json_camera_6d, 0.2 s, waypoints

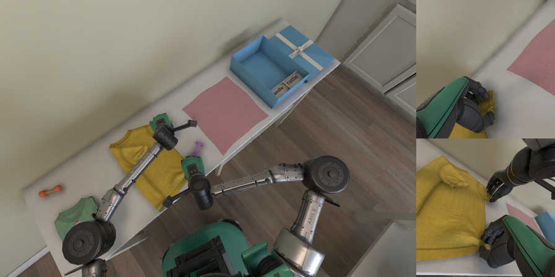R -72 129 745, -2 29 96, -36 -90 26, 11, tips 16 37 122, 21 62 124, 4 65 124, -12 62 122, -28 64 109. L -169 -42 804, -2 28 96, 44 87 -25, 32, tips 15 -26 123, 21 -72 125, 4 -74 126, -13 -72 122, -28 -73 109. Base. Camera 759, 1 -34 -94
{"right": {"position": [-0.072, 0.129, 0.745], "rotation": [-0.934, 0.335, -0.124, -0.357, -0.898, 0.260], "gripper": 0.011, "thumb": [0.016, 0.037, 0.122], "index": [0.021, 0.062, 0.124], "middle": [0.004, 0.065, 0.124], "ring": [-0.012, 0.062, 0.122], "little": [-0.028, 0.064, 0.109]}, "left": {"position": [-0.169, -0.042, 0.804], "rotation": [0.900, -0.414, 0.136, 0.435, 0.865, -0.248], "gripper": 0.032, "thumb": [0.015, -0.026, 0.123], "index": [0.021, -0.072, 0.125], "middle": [0.004, -0.074, 0.126], "ring": [-0.013, -0.072, 0.122], "little": [-0.028, -0.073, 0.109]}, "base": [0.000, 0.000, 0.000]}

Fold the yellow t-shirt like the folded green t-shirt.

{"right": {"position": [-0.072, 0.129, 0.749], "rotation": [-0.933, 0.339, -0.120, -0.359, -0.898, 0.253], "gripper": 0.004, "thumb": [0.016, 0.042, 0.121], "index": [0.021, 0.058, 0.123], "middle": [0.004, 0.062, 0.124], "ring": [-0.012, 0.060, 0.122], "little": [-0.028, 0.063, 0.109]}, "left": {"position": [-0.170, -0.041, 0.810], "rotation": [0.900, -0.412, 0.142, 0.435, 0.867, -0.243], "gripper": 0.020, "thumb": [0.016, -0.036, 0.122], "index": [0.021, -0.066, 0.124], "middle": [0.004, -0.071, 0.125], "ring": [-0.013, -0.068, 0.122], "little": [-0.028, -0.071, 0.109]}, "base": [0.000, 0.000, 0.000]}
